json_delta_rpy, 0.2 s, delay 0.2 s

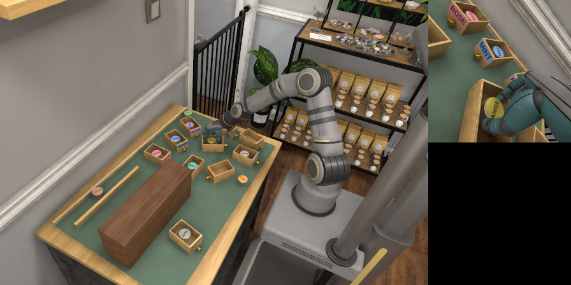R 517 -141 49, 0 0 -100, 100 1 0, 20, tips 13 17 104, 13 61 105, 5 38 53. Base. Camera 119 760 939, 29 -68 -68, -89 -45 7

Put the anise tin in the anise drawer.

{"arm": {"grip": 0.06}}
